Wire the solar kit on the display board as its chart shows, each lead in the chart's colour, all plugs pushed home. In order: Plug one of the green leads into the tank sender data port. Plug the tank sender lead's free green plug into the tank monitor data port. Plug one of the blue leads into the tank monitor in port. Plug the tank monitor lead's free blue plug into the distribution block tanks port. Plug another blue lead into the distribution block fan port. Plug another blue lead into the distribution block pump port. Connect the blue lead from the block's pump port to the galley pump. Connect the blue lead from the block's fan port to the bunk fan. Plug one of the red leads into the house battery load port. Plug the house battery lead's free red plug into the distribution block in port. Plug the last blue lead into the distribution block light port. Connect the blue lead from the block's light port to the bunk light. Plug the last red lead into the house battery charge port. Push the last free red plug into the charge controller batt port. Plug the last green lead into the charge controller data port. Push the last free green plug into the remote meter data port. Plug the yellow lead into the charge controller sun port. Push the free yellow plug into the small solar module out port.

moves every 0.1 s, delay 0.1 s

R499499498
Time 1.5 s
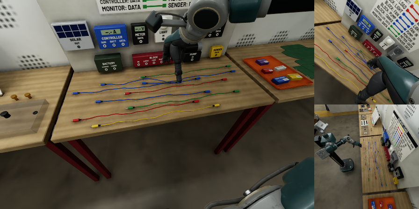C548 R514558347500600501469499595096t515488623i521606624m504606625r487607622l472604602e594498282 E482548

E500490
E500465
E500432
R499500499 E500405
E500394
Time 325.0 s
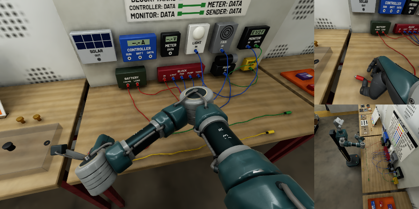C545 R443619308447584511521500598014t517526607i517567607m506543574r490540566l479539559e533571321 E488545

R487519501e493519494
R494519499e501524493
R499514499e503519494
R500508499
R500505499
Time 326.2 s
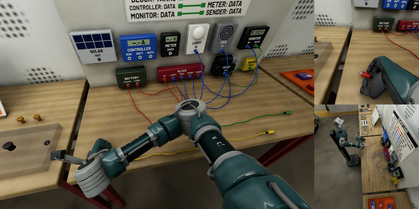C545 R439627309447584512521500598011t517529606i518566608m506543574r490540566l479539560e530581318 E488545

Ri500495500
Rt500501500i501495500
Rt500502500i501495500
Rt500503500i501495500
R499499499t500502498i500496498r500500499l500500499
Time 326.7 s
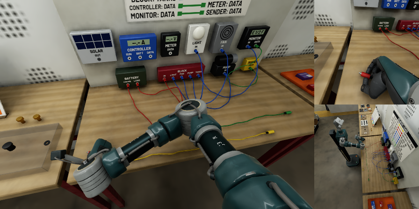C545 R439627309447584512521500598004t518532607i518559608m506543574r490540566l479540560e530581318 E488545

R499490499t501512494i502488493m500500498r500500497l500500498
R500477499500501500500t502519489i504482488m500500497l500500497
R502462501499503501500t502515493i503486492m500500497r500500497l501500497e499483505
R505453503498506501500t501510496i502491495m500500497r500500497e499477507
R510450508497510502500m500500497r500500497l501501498e502479506
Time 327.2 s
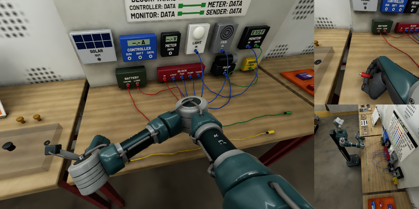C545 R439618309447584512523501597001t517534606i519556607m506543571r490540563l479540557e530577319 E488545

R514453514496513503500t501512494i502489494m500500497r500500497l500500498e505484504
R518458522495515503500t502514492i502487492m500500497r500500497l500500498e512485505
R521464528495515503500t503516490i503485490m500500497l500500498e517483505
R524471533495515503500t503515491m500500497r500501497l500501498e525476506
R526475537495515502500t502510495i502490494m500500497l500501498e526479504
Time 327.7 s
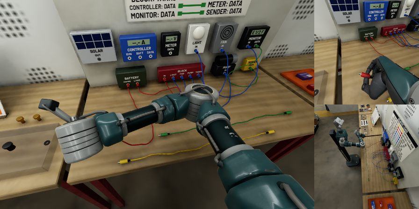C545 R448594319446582518545510589001t517534606i519557608m507544566r490540559l479540554e534567322 E488545

R526479540495516503500t501509496i502491495l500501498e526486502
R525483541495516503500m500501498r499501499
R524487542495515503500t501509495l500501499
R524488543495515503500
R523490544495515503500m500501500r500502499
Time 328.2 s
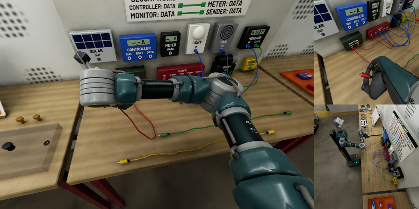C545 R461583341447581525567522571002t517534606i519557608m507544563r490542556l478542551e547560323 E488545

R522492544495515503500e513495499
R521494545495516503500e507492500
R520494546495516503500
R519495547495515503500
R518496547496515503500t502510495i501489494
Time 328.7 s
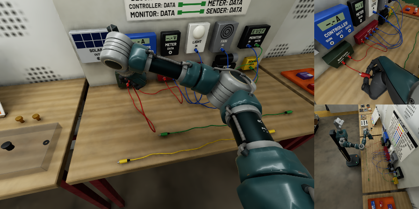C545 R473579363450581530581532550002t517534606i519557608m507545562r490543556l478542551e553557322 E488545

R516499548496515503500t502513493i502487492
R513500548496515502500t502515492i503486491
R509502548497511502500t503517490i504484489e477488502
R505503545498507501500t503519489i504482488
R502503533t503521487i504481486
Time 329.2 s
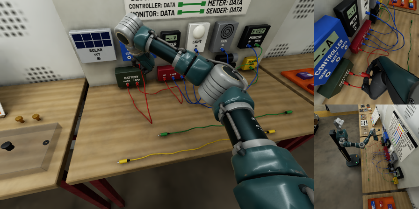C545 R482578389454582535589540523002t517534606i519557608m507545562r490543555l478542551e545553323 E488545

R498504519501501500500
R498501508
R499500503t503519489i504482488
Rt502514492i502486491m500500499
Rt502510495i502490494r500501499l500500499
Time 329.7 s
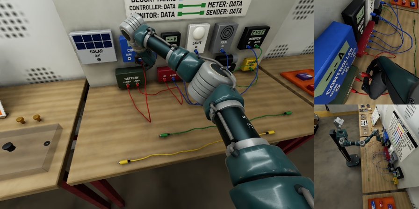C545 R483581403455581536589541519001t517535606i519557607m507545562r490543555l478542551e538552323 E488545

Rt502509495i502491495r500500499
hold
Rm500500501r500500501l500500501
hold
hold
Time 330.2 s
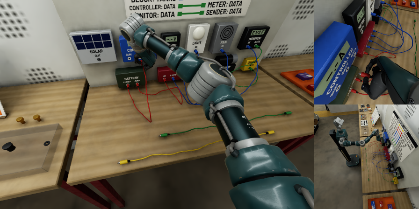C545 R483581403455581537589541519002t518534606i521557608m507545562r490543555l478542550e538552323 E488545

R495501508500506500500
R491503517501511500500
R490502517501509499500t502510495i500489494l501500500
R495500512501505499500t502512493i500487492
R499499506t502515492i500485491
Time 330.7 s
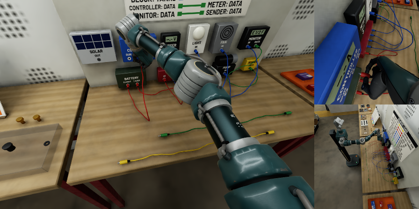C545 R481582409459581541591541510002t518534606i522557608m507545563r490544556l478542551e526550321 E488545

R500499502t502514492i499486491
Rt502509496i501490495m500500499r500500499
Ri502491495
hold
Rt501509495m500500501
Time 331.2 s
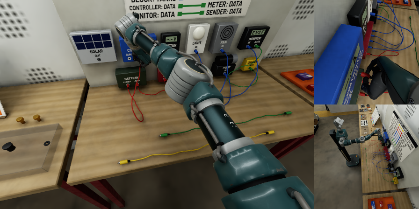C545 R480582412460581542591541508002t518534606i520557608m507545562r490544555l478542551e522548320 E488545

hold
hold
R500499497
R500499496
hold
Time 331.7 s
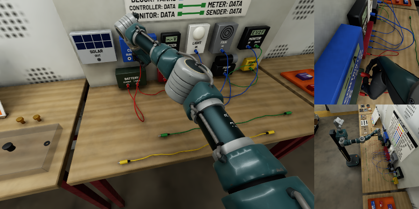C545 R480582411460581542591540508002t518534606i521557608m507545563r490544555l478542551e522548320 E488545

hold
hold
R499501499
R499501500
R499501501
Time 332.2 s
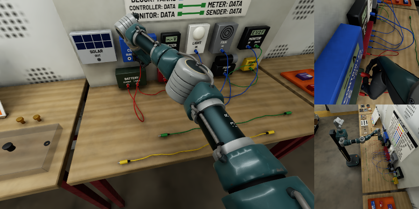C545 R480582411460581542591540508002t518534606i521557608m507545563r490544555l478542551e522548320 E488545

R499500501
R499499501
R500498500
R500496500t502510495i500489493r499500500
R501495500i500490494
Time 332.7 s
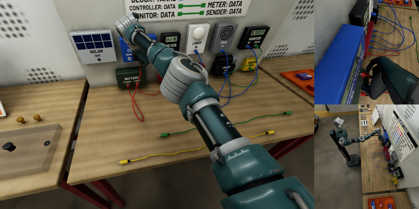C545 R480582413460581542591541508002t518534606i521557608m507545563r490544555l478542551e518547320 E488545

R501496500i501489494
Rt503512494i502488493
Rt503515492i502485491
Rt503517490i501483488
Rt504519489i502482487
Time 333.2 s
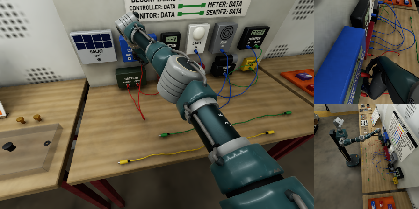C545 R480581414460581542591541508002t517534606i520557608m507545563r489543555l478542551e516546319 E488545

R500499498t504521487i503480486
Ri504481486
hold
hold
hold
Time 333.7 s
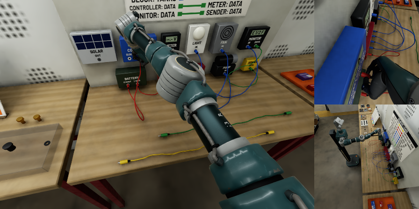C545 R480581414460581542591540508002t517534606i519557608m507545563r489543555l478542551e516546319 E488545

hold
R501499500
R501498502e468488486
R502498501e463487483
Re478493489
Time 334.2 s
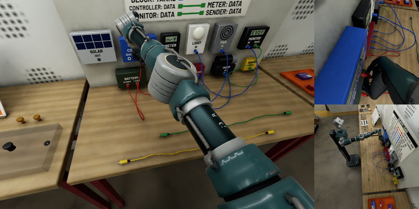C545 R480581415460581542591541508002t516535606i519557607m507545563r489543556l478542551e510543317 E488545

hold
hold
hold
hold
R502499499e519506509
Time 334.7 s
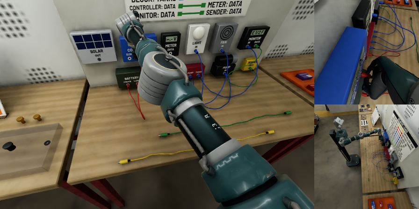C545 R480581415460581542591541508002t516535606i519557607m507545563r489543556l478542551e504541314 E488545

Re522507511
Re506502503
Re491497496
R502499499
hold
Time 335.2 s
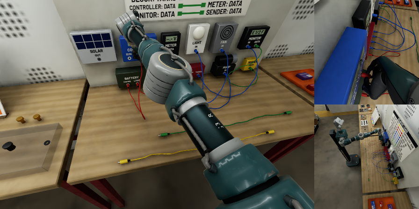C545 R480581415460581542591541508002t516535606i519557607m507545563r489543556l478542551e507542315 E488545

hold
hold
Re507502503
hold
R502500499
hold
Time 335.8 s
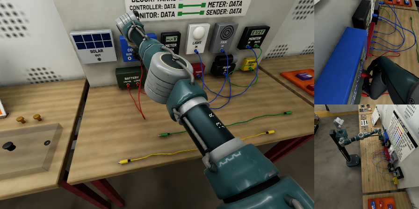C545 R480580415460581542591540508002t516535606i519557607m507545563r489543556l478542551e508542316 E488545

hold
hold
Re506502502
R502500498
hold
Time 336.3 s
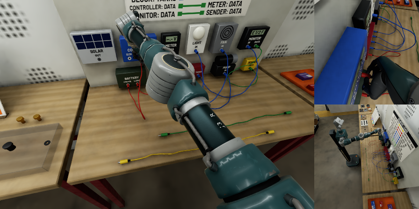C545 R480581415460581542591540508002t516535606i519557607m507545563r489543556l478542551e509543316 E488545

hold
hold
Rt504512494i502489494
R503500497t500501500i500498500
R503500496t500499500i500501500
R503500496t500498500
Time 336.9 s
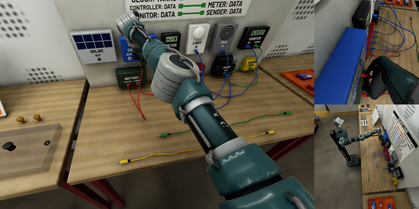C545 R480581415460581543591540508002t516534606i518557608m507545563r489543556l478542551e512544318 E488545

R501500495t500498500i500502499
Rt500497500
Rt500492499i499509499m500499504r500499502l500499501
R500499497t501491500i499508500m500499506r501497504l501498505
Rt501496500m500500506r500499504l500499503
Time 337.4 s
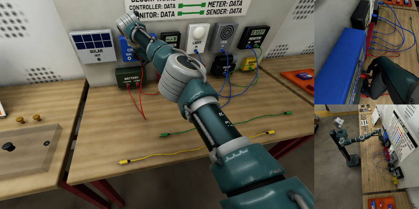C545 R481581414460581543591540508010t516529607i518562607m507545564r489543556l478542551e517545319 E488545

Rt501501500m500500506r500499506l501499505
Rm500499505r500499505l501499504
Rt500502500m500499504r500499505
Rr500500502l500500502
R500499496r500500502l500500501
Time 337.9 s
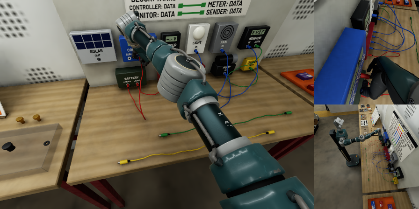C545 R481581414460581542591540508015t517526606i517567608m507543574r490540565l479539558e516545319 E488545

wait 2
Rl500500501
hold
R500500497
R499501497
R499502497
